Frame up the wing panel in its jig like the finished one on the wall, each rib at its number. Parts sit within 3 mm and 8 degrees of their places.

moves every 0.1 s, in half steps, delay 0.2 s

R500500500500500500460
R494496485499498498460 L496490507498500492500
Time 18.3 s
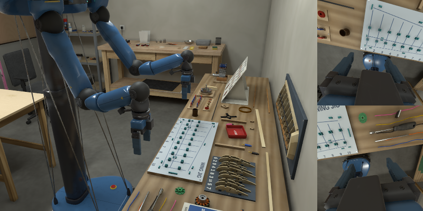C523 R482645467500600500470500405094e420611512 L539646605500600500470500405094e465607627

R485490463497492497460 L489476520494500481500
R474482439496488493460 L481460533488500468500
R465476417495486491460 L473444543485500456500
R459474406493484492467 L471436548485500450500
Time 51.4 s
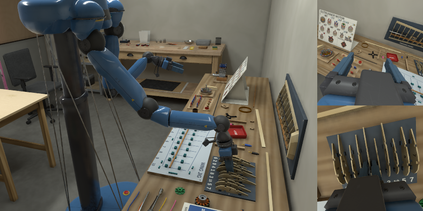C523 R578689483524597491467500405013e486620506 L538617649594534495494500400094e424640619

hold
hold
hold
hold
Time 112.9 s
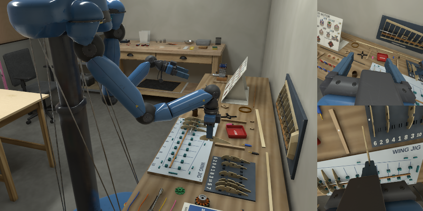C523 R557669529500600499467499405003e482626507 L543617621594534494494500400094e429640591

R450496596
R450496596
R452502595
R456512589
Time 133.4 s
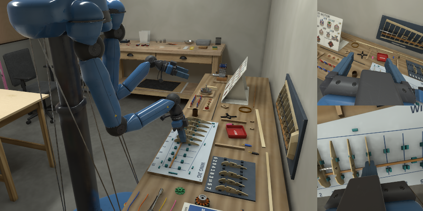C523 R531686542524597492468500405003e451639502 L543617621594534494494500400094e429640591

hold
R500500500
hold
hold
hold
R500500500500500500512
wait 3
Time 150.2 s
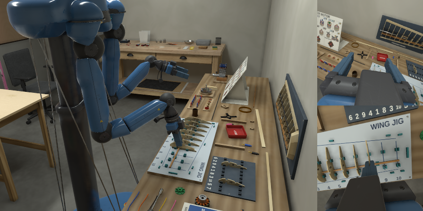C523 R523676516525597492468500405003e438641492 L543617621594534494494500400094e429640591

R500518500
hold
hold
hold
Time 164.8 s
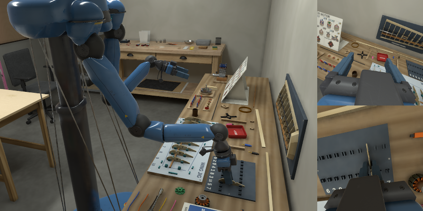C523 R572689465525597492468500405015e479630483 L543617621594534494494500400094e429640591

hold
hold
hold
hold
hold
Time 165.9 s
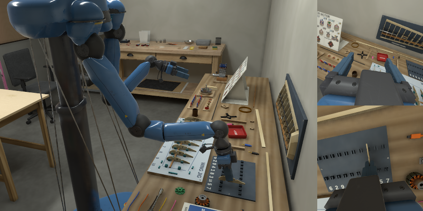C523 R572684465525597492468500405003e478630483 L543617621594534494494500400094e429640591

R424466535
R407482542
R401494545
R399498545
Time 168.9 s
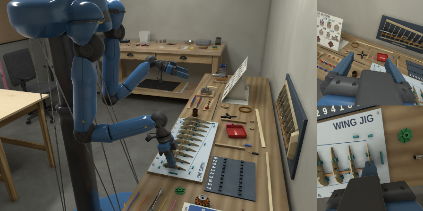C523 R514687491525597492468500405003e420640489 L543617621594534494494500400094e429640591

R500502500500500500512
hold
hold
hold
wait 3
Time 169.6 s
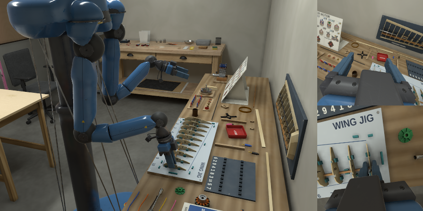C523 R514687491525597492468500405015e420640489 L543617621594534494494500400094e429640591

hold
R496476500
R492454503498498500500
R497450508498490502500
R505456516496480504500
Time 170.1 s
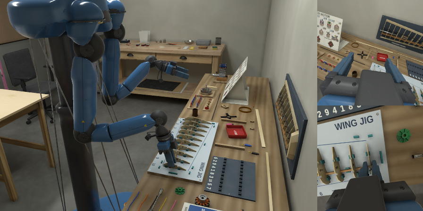C523 R513683491525597492468500405015e420640489 L543617621594534494494500400094e429640591

R524472522492464507500
R540490527489450511500
R548500531489440513500
R550504533489438511500
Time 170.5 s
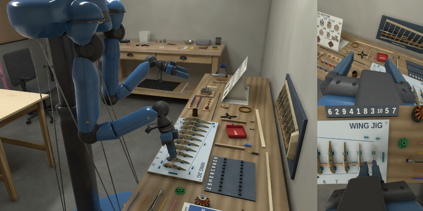C523 R516676495523597492489495401015e425640489 L543617621594534494494500400094e429640591

R550502533491438511500
R550500533491436511500
R550500533493436511500
R550500533493436511500
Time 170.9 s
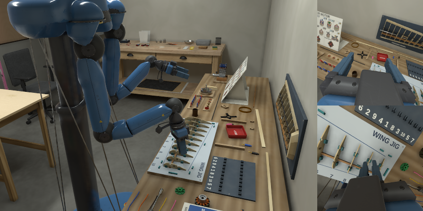C523 R527676502517598494537488408015e440641491 L543617621594534494494500400094e429640591

R550498533493436509500
R550498533495436508500
R550498533497436508500
R550498533497436508500
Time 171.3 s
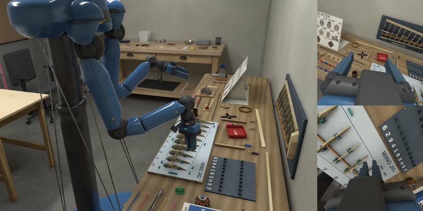C523 R539676510512599495577487438015e454639495 L543617621594534494494500400094e429640591

R550498533497436508500
R552500533499436508500
R554500530499436508500
R554500530498436506500
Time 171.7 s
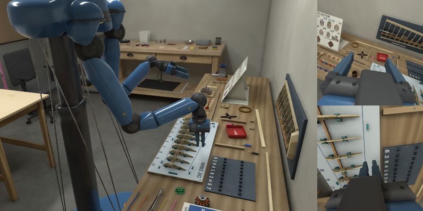C523 R550676517507600497598493482015e468634499 L543617621594534494494500400094e429640591

R552502531500436506500
R548504529502440506500
R538502522502454504500
R525500514500470502500
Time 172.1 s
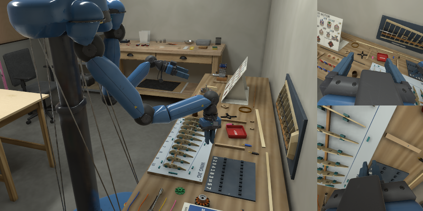C523 R562677524502600499595499531015e482627503 L543617621594534494494500400094e429640591

R513500507500484500500
hold
hold
hold
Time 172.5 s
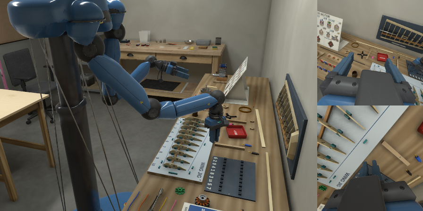C523 R567677527500600500587500550015e490621506 L543617621594534494494500400094e429640591

hold
B500502500
B502506500
B504513500
B506521500
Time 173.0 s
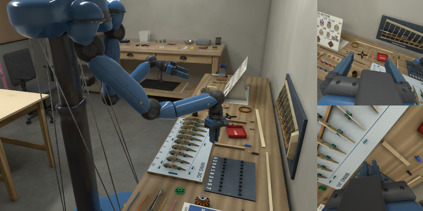C523 R567677527500600500587500550015e490621506 L543617621594534494494500400094e429640591

B508528500
B510535500
B511541500
B512546500
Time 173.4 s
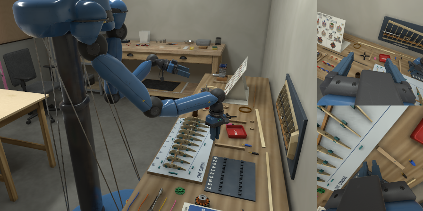C523 R570677535500600500587500549015e492621514 L546617628594534494494500400094e432640599

B514550500
B515554499
B516558499
B517561500
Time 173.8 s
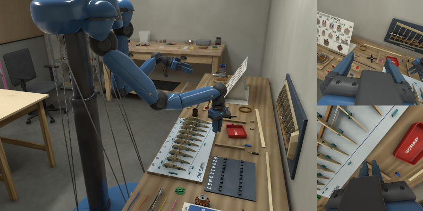C523 R576677555500600500587500549015e499621534 L553617649594534494494500400094e439640619

B518564500
B519566500
B519567500
B519567500
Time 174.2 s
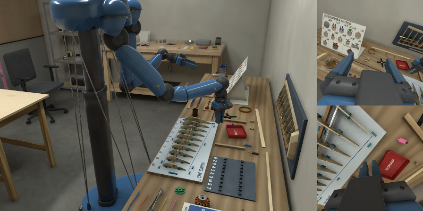C523 R586677582500600500587500549015e508621561 L562617675594534494494500400094e448640646

B518567499
B518565499
B518563500
B517561500
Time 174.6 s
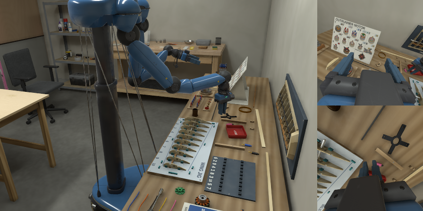C523 R597677615500600500587500549015e521621597 L574617709594534494494500400094e461640683

B516558500
B515553500
B513548500
B512543500
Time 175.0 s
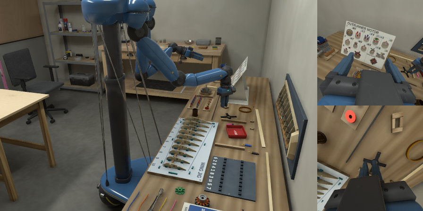C523 R607677641500600500587500549015e530621623 L583618735594534494494500400094e470640708

B511538500
B509532500
B507526500
B505519500
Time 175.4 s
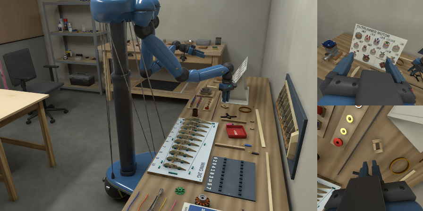C523 R612677658500600499587500549015e535621636 L589617752594534494494500400094e475640722

B503512500
hold
R498498496
hold
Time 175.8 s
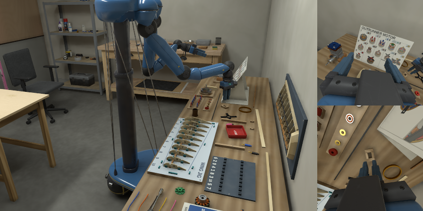C523 R616677667500600499587500549015e538621645 L592618761594534494494500400094e478640731

hold
hold
hold
hold
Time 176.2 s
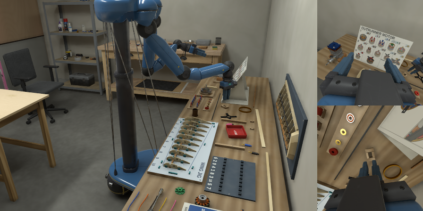C523 R615677666500600500587500549015e538621645 L592617759594534494494500400094e478640730

hold
hold
R498502502500500500538
R497504508
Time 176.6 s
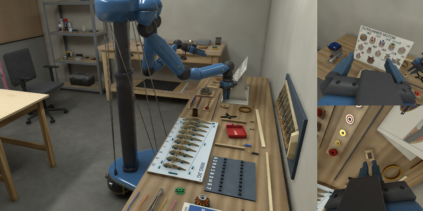C523 R615677667500600500587500549015e538621645 L592617760594534494494500400094e478640731

R497512508
R498520504
R498514500
R500504498
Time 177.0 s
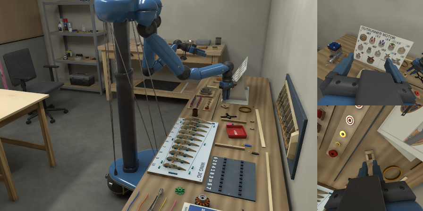C523 R615679668500600500587500549032e538621646 L592617760594534494494500400094e478640731

hold
hold
hold
hold
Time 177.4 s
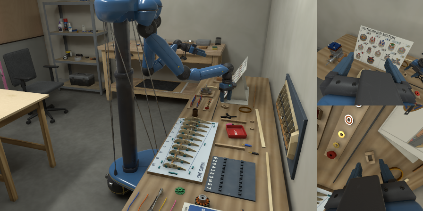C523 R615681667500600500587500549053e538622646 L592617760594534494494500400094e478640731

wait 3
R500516502500500500489
R500534502
R500542502
R500540502
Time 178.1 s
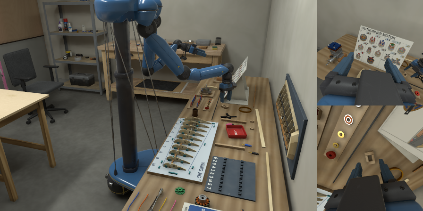C523 R615682668500600500587500549053e538621646 L592617760594534494494500400094e478640731

R500530500
R500520500
hold
R500502500
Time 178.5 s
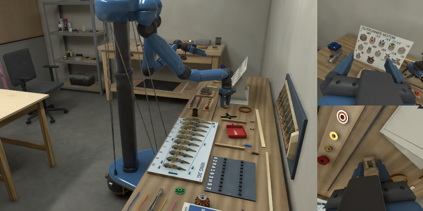C523 R615691668500600500587500549042e539621646 L592617760594534494494500400094e478640731

R500500500502500500460
hold
hold
hold
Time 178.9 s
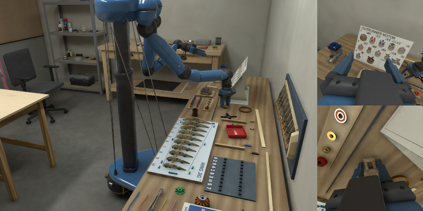C523 R615692668500600500587500549042e539621646 L592617760594534494494500400094e478640731

hold
hold
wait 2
R500480500
R500458500
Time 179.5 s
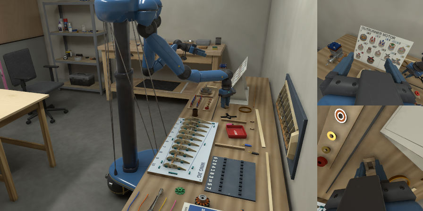C523 R615692668500600500587500549030e539621646 L592617760594534494494500400094e478640731

R500440500
R496434506498502502500
R486448525496510504500
R475470548494518506500
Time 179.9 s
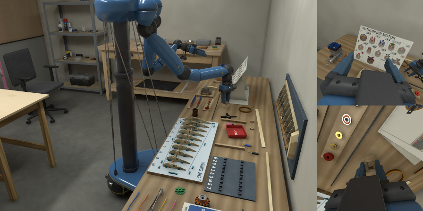C523 R615682668500600500587499549030e538622646 L592617760594534494494500400094e478640731

R465486569493526509500
R456492583491532511500
R454494585489532511500
R457494579491530511500
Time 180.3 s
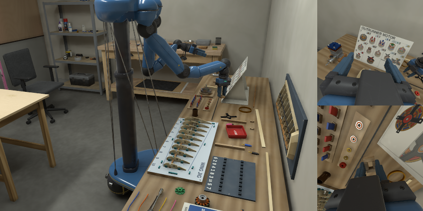C523 R608676680495600496594506534030e537620651 L592617760594534494494500400094e478640731

R468498562493524509500
R479502542494516504500
R489502519
R496500504
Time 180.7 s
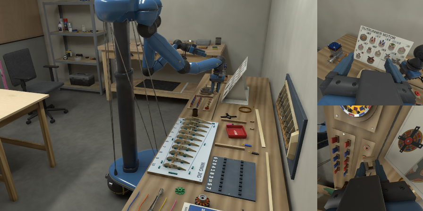C523 R600675696487599490598515514030e538616661 L592617760594534494494500400094e478640731

hold
hold
hold
B499496499
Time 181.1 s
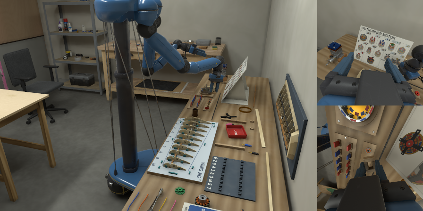C523 R599675697486599490598515512030e538615663 L592617760594534494494500400094e478640731

B496488497
B493480495
B491472492
B489465490
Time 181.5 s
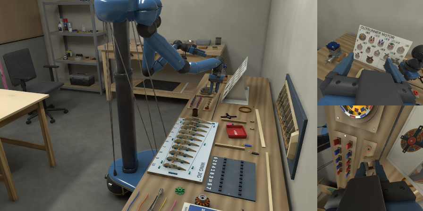C523 R598676694486598490598515511030e537615660 L592618757594534493493499400094e477640728

B487459489
B485455488
B484453487
B483450487
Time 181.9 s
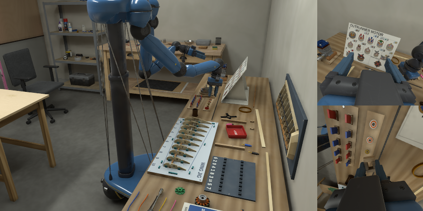C523 R592675673486599491599515508030e531615644 L587617736593534490490500401094e472640714

B483449486
B483449486
B484451486
B485454488
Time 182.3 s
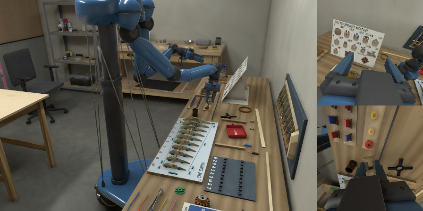C523 R581675643486599491599515504030e517615613 L579617706593534486485500401094e462640686

B486459489
B488464490
B490470491
B493477494
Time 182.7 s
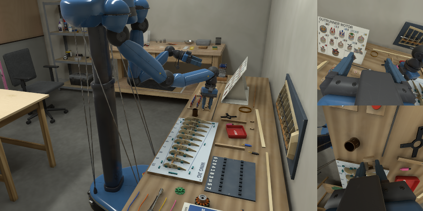C523 R572675622485599492599515501030e509615597 L572617685592534483482500402094e456640672

B495485496
B498493498
B499496498
B499491497
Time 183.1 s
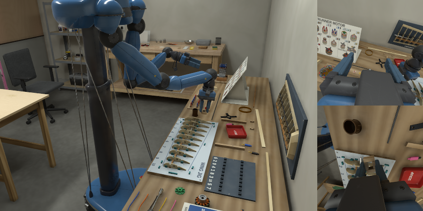C523 R567675611485599492599515499030e503615586 L568617674592534482480500402094e452640661

B497481495
B495472493
B493463491
B491457489
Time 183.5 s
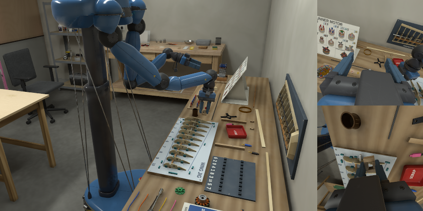C523 R566676606485598491599515498030e501615581 L568618670592534480479499402094e451640657

B490452487
B490449486
B490447486
B490446486
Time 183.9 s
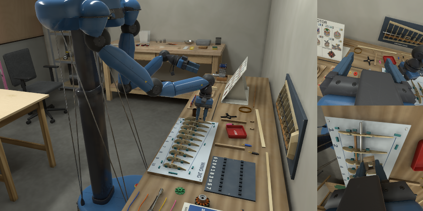C523 R557675581485599493599515494030e492615561 L561617644591534477475500403094e445640639

B490447486
B490449486
B491452487
B492456489
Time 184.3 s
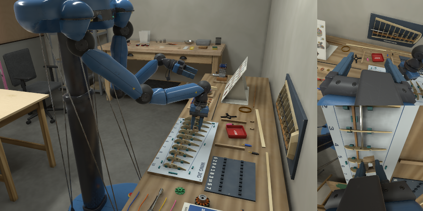C523 R546675553484599494598515490030e480615536 L553617616590534473471500404094e436640616

B493463490
B494471492
B496479494
B498487497
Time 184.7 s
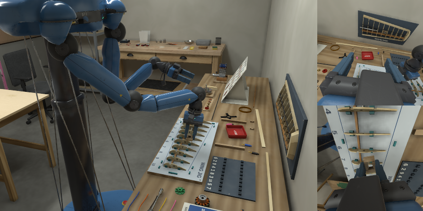C523 R536675532484599494598515486030e469615516 L545617594589534470468500405094e428640598

hold
hold
hold
hold
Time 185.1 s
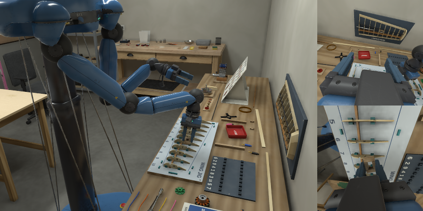C523 R534675527484599494598515486030e466615510 L543617589589534469467500405094e426640592

hold
hold
hold
hold
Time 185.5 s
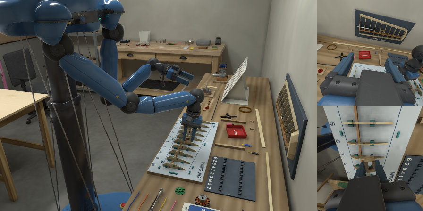C523 R534675528484599494598515486030e466615510 L544617590589534469467500406094e426640592

hold
hold
R501494521497504497500
R501490544491510493500
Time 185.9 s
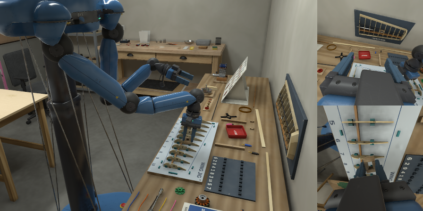C523 R534675527484599494598515486030e466615510 L544617590589534469467500406094e426640592

R502490565487516488500
R504494577486518486500
R504498571489516487500
R503506552492512490500
